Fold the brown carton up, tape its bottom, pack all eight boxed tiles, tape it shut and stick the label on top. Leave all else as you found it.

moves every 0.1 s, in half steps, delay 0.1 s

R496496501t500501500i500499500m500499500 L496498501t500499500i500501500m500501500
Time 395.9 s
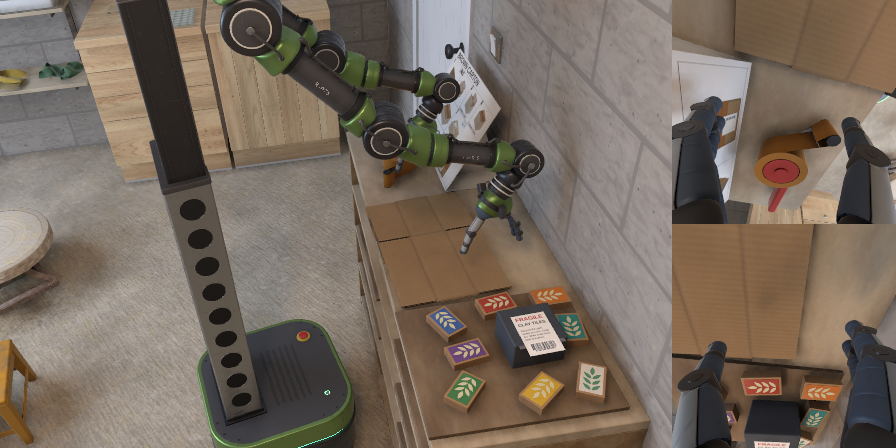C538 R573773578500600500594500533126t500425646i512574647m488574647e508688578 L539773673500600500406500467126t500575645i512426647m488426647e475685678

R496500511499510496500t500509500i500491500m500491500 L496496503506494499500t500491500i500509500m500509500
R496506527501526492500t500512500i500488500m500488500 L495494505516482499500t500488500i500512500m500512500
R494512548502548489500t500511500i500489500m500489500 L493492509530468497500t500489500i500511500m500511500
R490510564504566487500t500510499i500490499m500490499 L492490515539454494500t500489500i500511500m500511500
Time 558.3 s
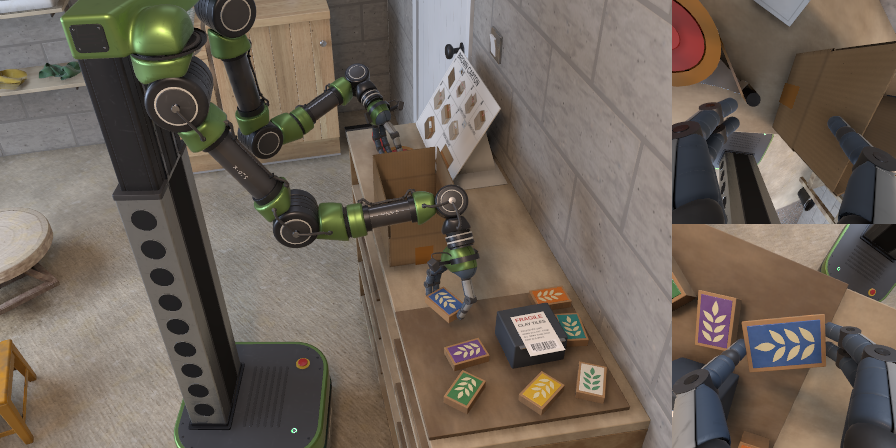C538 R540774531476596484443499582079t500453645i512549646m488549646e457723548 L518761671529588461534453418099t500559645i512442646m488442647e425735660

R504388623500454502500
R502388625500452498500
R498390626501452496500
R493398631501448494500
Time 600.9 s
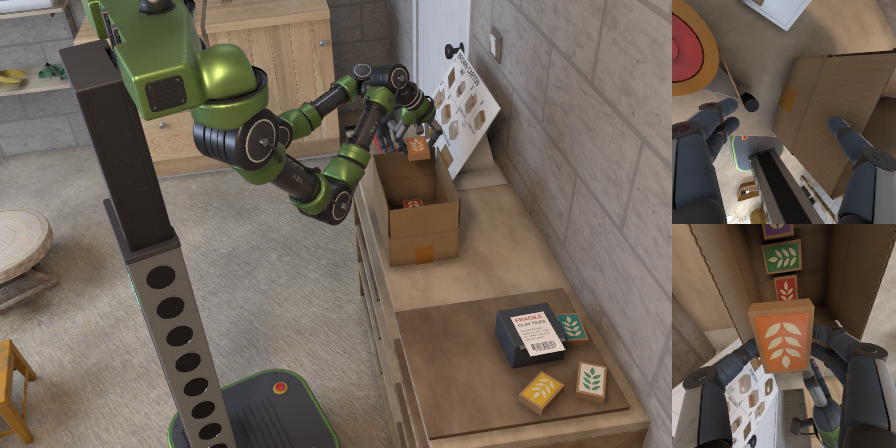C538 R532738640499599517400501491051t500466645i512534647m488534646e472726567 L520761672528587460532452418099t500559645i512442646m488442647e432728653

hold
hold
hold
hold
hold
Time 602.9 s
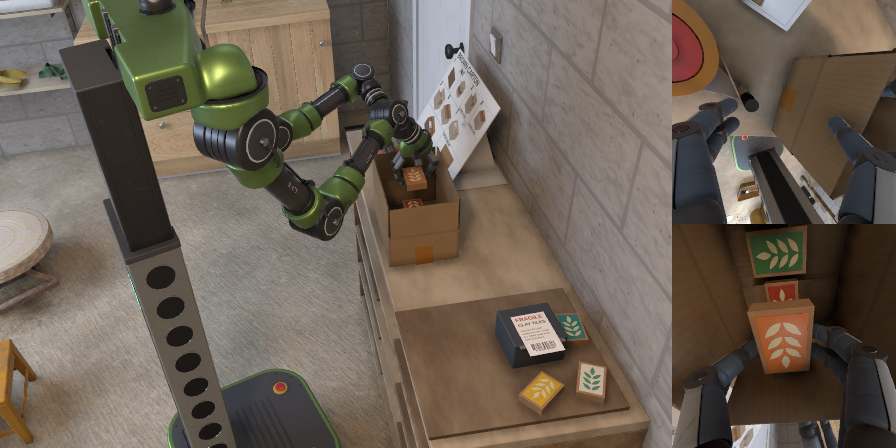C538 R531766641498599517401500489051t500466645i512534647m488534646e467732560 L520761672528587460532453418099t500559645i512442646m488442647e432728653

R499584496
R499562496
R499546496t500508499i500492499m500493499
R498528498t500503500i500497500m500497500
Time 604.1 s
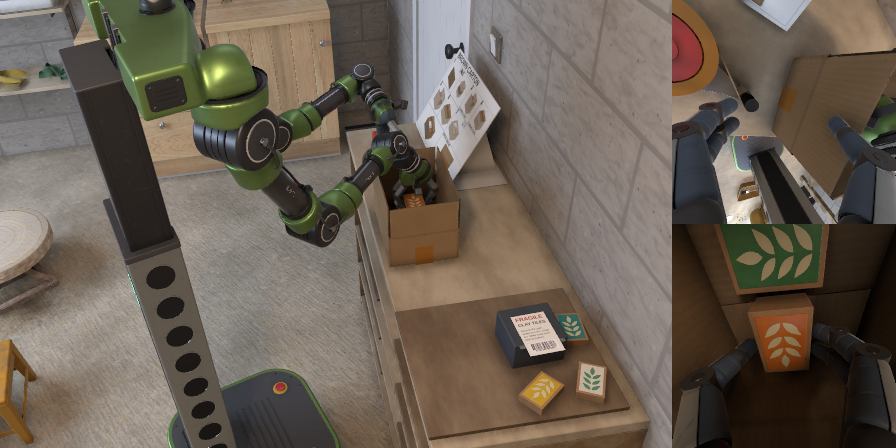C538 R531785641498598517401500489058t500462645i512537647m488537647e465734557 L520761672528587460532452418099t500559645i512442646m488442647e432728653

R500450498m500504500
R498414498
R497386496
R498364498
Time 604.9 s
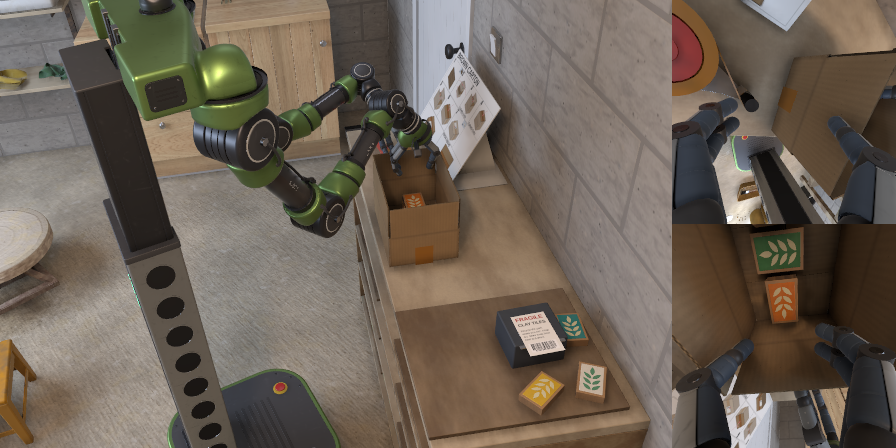C538 R531752641499598518401501490067t500457645i512542647m488542647e468731562 L520761672528587460532452418099t500559645i512442646m488442647e432728653

R499410496 L497496496
R499432496 L497482496
R499440496 L497464496
R499438496 L500442498
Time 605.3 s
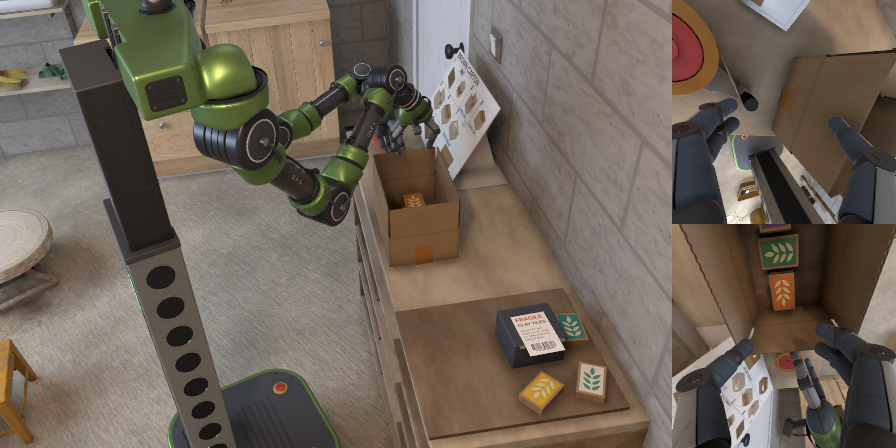C538 R531737641498598518401500490067t500457645i512542647m488542647e472726567 L520759672528587460532452418099t500559645i512442646m488442647e432728653

R497430496 L500430498
R498432498 L499432496
R498444498 L497444496
R500464498 L497464496
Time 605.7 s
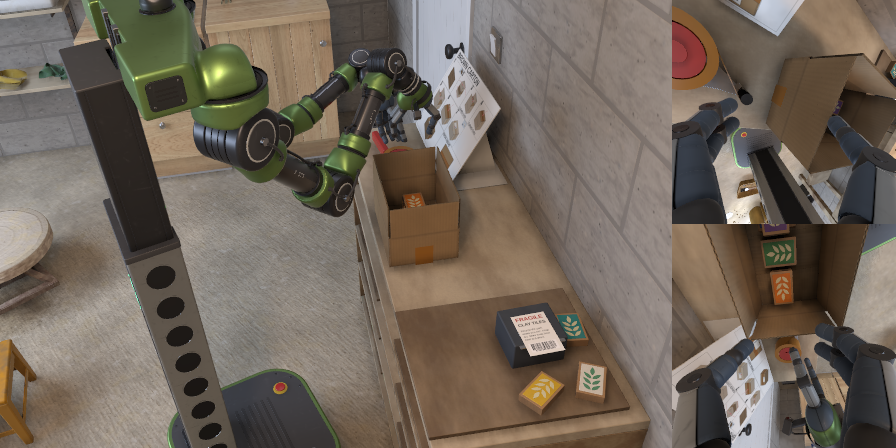C538 R531726641498598518401500490067t500457645i512542647m488542647e474723570 L520749672528587461533453418099t500559645i512442646m488442647e433727654

R499482496
hold
hold
hold
hold
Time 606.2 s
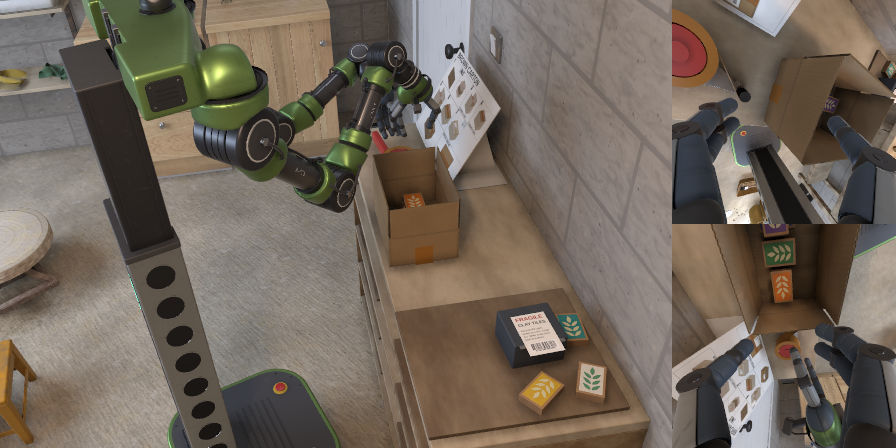C538 R531723641498598517401500490067t500457645i512542647m488542647e475721572 L520746672528587460532452418099t500559645i512442646m488442647e434727655

L499498496
L501498494
hold
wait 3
R515504483498508502500t500492500i500508500m500508500 L501510508494488499500
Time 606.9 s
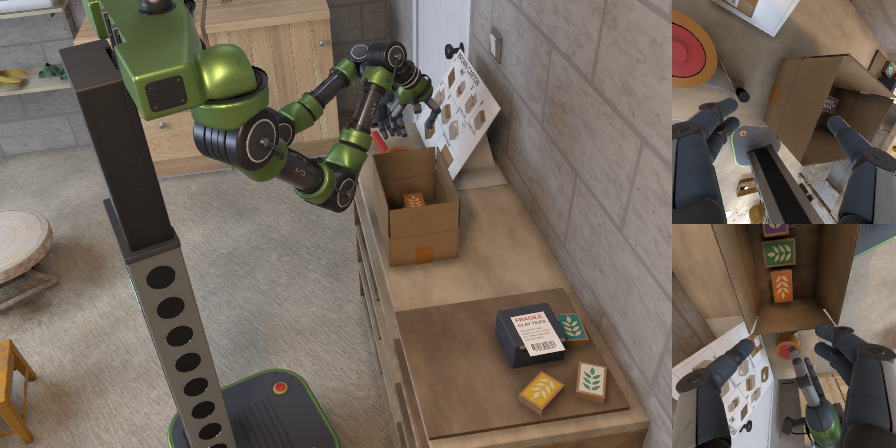C538 R531723641498598517401500490067t500457645i512542647m488542647e475721572 L520746672528587460532452418099t500559645i512442646m488442647e434727654

R537512468499516504500t500485500i500515500m500515500 L505524517488478498500
R566522445497530507500m500514500 L504548522494480503500
R585530425495540509500 L501560518507490507500
R599536409493548509500 L497554494513508504500
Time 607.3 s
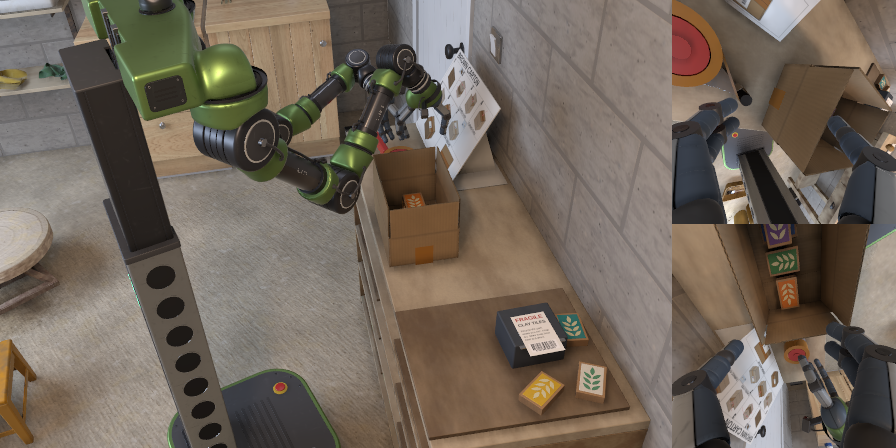C538 R538726635498599516400497501094t500444645i512555647m488555647e478721571 L521751675531586460540450424099t500559645i512442646m488442647e432728655

R605540398493552509500 L495536472508522499500
R604544392493552509500 L495516470503520495500
R599546388493554507500
R595548387495554505500
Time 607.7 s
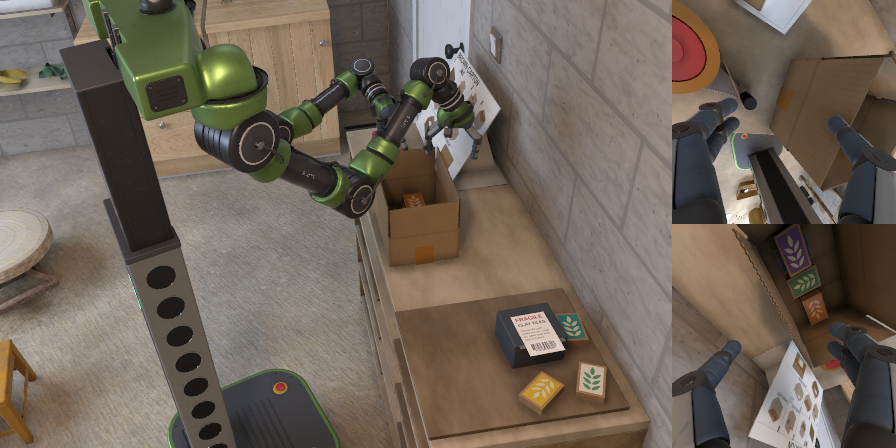C538 R556733618496599514405492530097t500442645i512557647m488557647e485720565 L521757672528588461533453418099t500559645i512442646m488442647e433728653

R590550384494554503500
R588550380494552501500 L498498498500502500500
R583550379494552501500
R581550375494552499500
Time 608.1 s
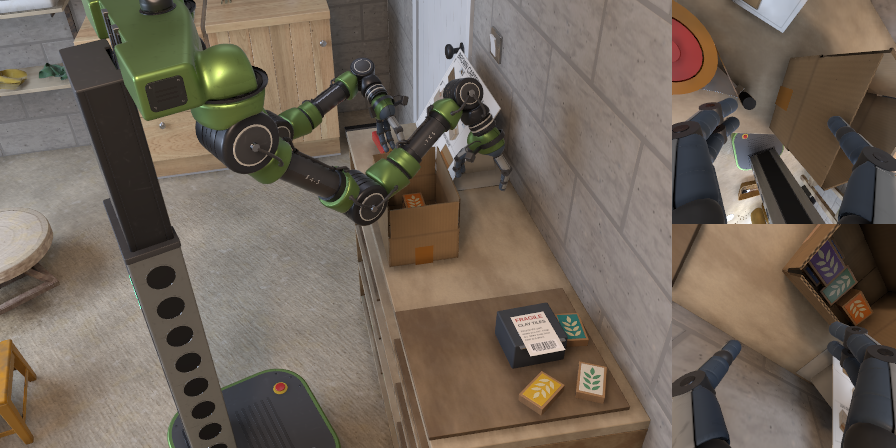C538 R571742599497599512419491559097t500442645i512557647m488557647e492719558 L520757672528588461532453418099t500559645i512442646m488442647e433728653

R577552374495550497500
R572552371495550495500
R568550369495548495500
R563548368495546495500
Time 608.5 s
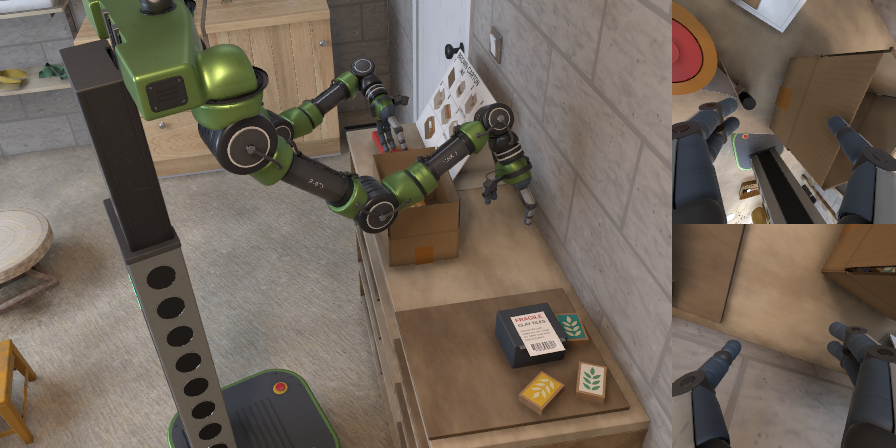C538 R585751578502600509440494580097t500442645i512557647m488557647e498719550 L521757672528588460532453418099t500559645i512442646m488442647e433728653

R561548366495546493500
R557548363495544493500
R554546361496544490500
R552542360496542490500
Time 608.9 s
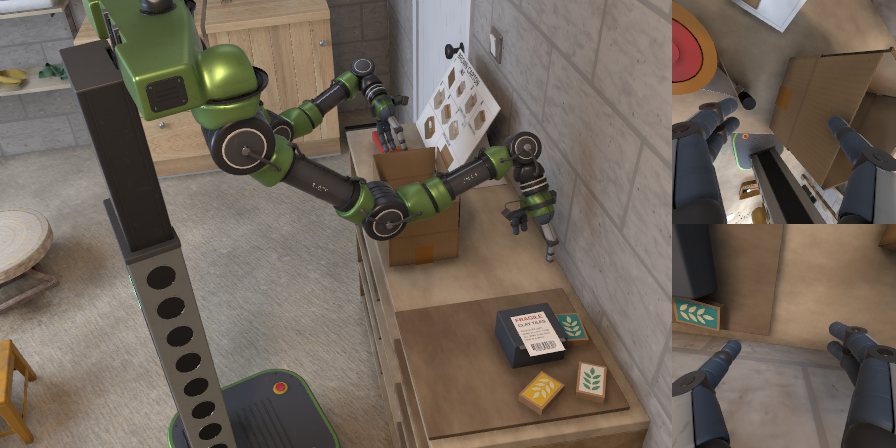C538 R595759555507600505464497593097t500442645i512557647m488557647e503717542 L521757672528588461532453418099t500559645i512442646m488442647e433728653

R550538360498542488500
R544534363498540488500 L498498498
R540530372500536488500
R531520394500530490500
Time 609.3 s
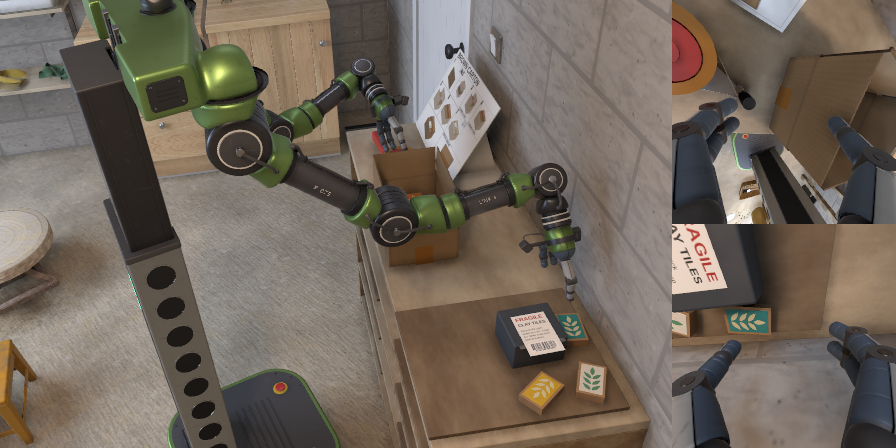C538 R604766531513599502487500599097t500442645i512557647m488557647e508714533 L521757671528588461532453418099t500559645i512442646m488442647e433728653

R523514417501522492500
R512506451
hold
hold
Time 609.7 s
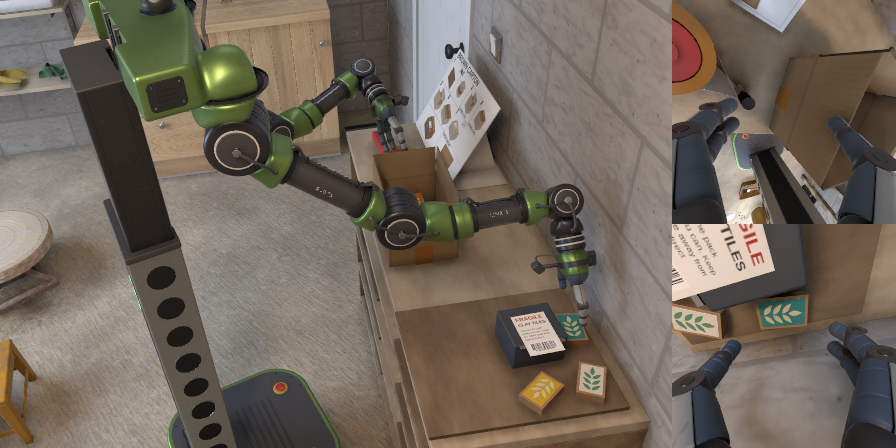C538 R609769518518598501499499600097t500442645i512557647m488557647e512711527 L521757671528588461532453418099t500559645i512442646m488442647e433728653

hold
hold
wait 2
R494498501 L496498501
hold
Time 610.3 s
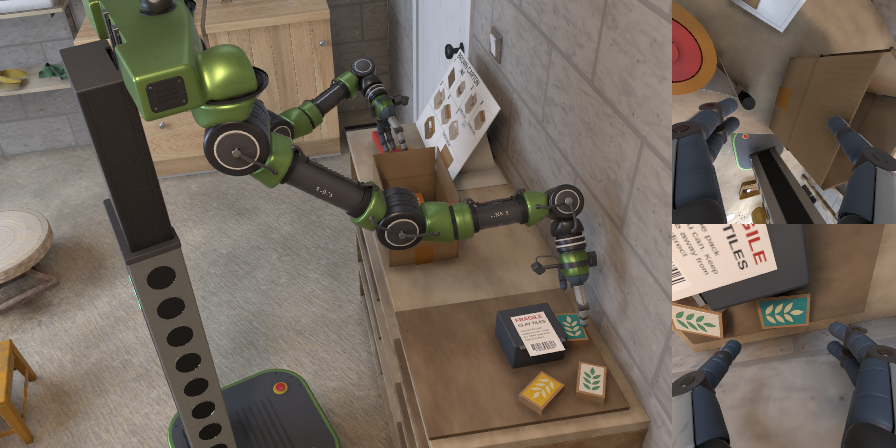C538 R609769518518598500499500600097t500442645i512557647m488557647e512711527 L521757671528588461532453418099t500559645i512442646m488442647e433728653

hold
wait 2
R498500500 L498502500
R498510500e507506503 L498512500e502512502
R498520500e507516503 L498520500e502522502
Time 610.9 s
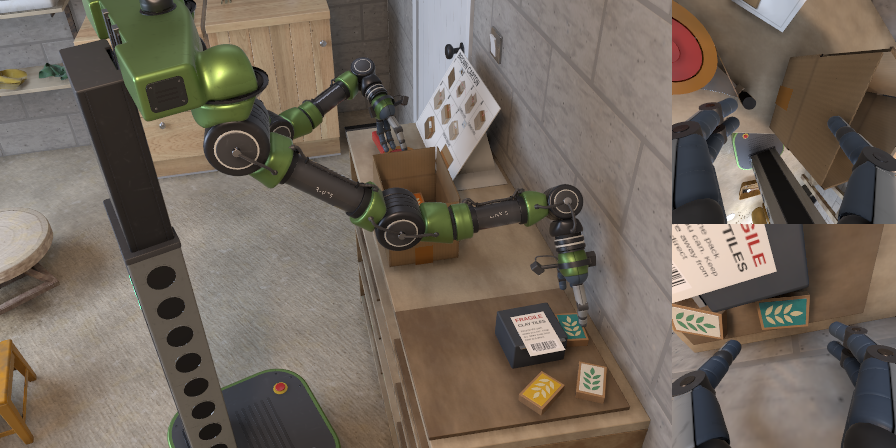C538 R608769518518598500499500600097t500442645i512557647m488557647e512711527 L520757672528588461532453418099t500559645i512442646m488442647e433728653

R496522501e506520501 L498522500e502524502
hold
hold
hold
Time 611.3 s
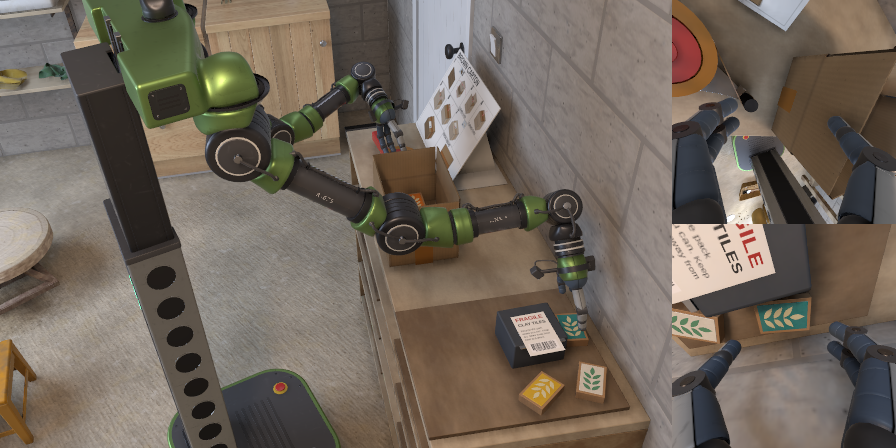C538 R609772518518598500499500600097t500442645i512557647m488557647e512715527 L521761672528588461532453418099t500559645i512442646m488442647e433731654

R498518498t500502500i500498500m500498500
R500542498t500504500
R500568500t500502500
R500578500500502500500
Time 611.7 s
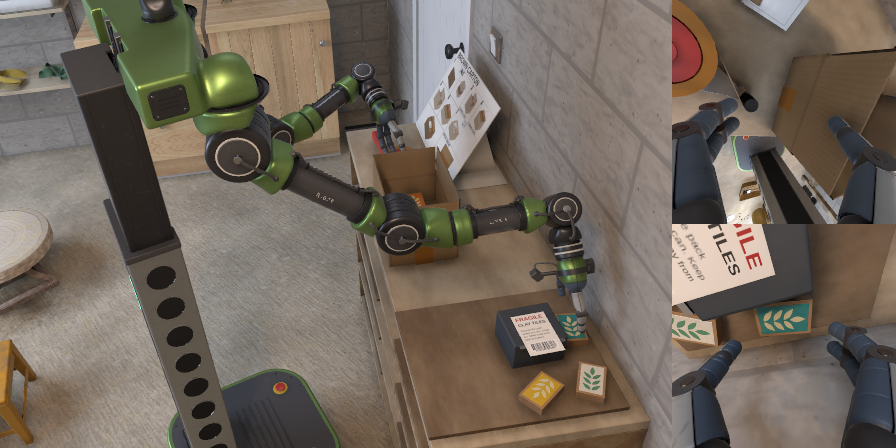C538 R609775518518598500499500600094t500444645i512556647m488556647e512714527 L520760672528588461532453418099t500559645i512442646m488442647e433731654

R498572500
R496556501t500505500i500496500m500496500
R496532499i500495500m500495500
Rt500505500m500495500
